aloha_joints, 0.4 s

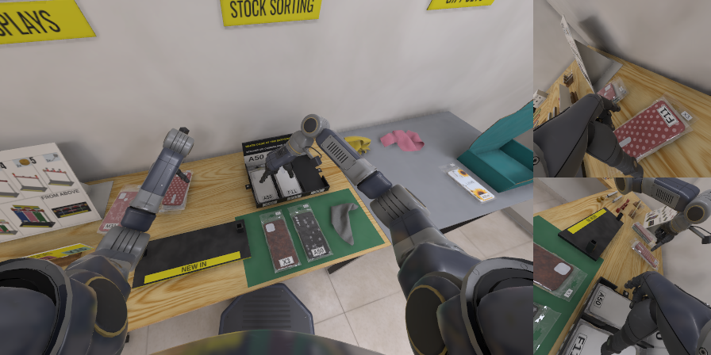R joints 22 59 -62 66 84 -84 -68, 514 -37 110, 1 0 -100, -20 98 0, 71, tips 15 -12 123, 15 104 124, 6 44 73, -10 41 63, -22 39 57. L joints 38 45 -54 78 -2 -112 94, 519 368 89, 0 0 -100, 0 -100 0, 70, tips 15 12 123, 16 -103 125, 6 -44 74, -10 -40 66, -21 -39 59. Torso joints 602. Base. Head 0 53. Camera 109 1 655, 60 0 -80, 0 -100 0
[0.662, 0.786, -0.935, 1.367, -0.042, -1.957, 1.641, 0.73, 0.015, 0.012, 0.123, 0.016, -0.103, 0.125, 0.006, -0.044, 0.074, -0.010, -0.040, 0.066, -0.021, -0.039, 0.059, 0.377, 1.031, -1.085, 1.151, 1.466, -1.469, -1.180, 0.74, 0.015, -0.012, 0.123, 0.015, 0.104, 0.124, 0.006, 0.044, 0.073, -0.010, 0.041, 0.063, -0.022, 0.039, 0.057, 0.602, 0.000, 0.000, 0.000, -0.001, 0.924]

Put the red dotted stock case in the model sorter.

[0.660, 0.760, -0.945, 1.266, -0.053, -1.845, 1.663, 0.73, 0.015, 0.012, 0.124, 0.016, -0.106, 0.123, 0.006, -0.044, 0.074, -0.010, -0.040, 0.066, -0.021, -0.040, 0.059, 0.783, 0.912, -1.136, 1.567, 1.439, -1.593, -1.023, 0.74, 0.015, -0.012, 0.123, 0.015, 0.105, 0.124, 0.006, 0.044, 0.074, -0.010, 0.041, 0.065, -0.021, 0.039, 0.059, 0.603, 0.000, 0.000, 0.000, 0.002, 0.924]
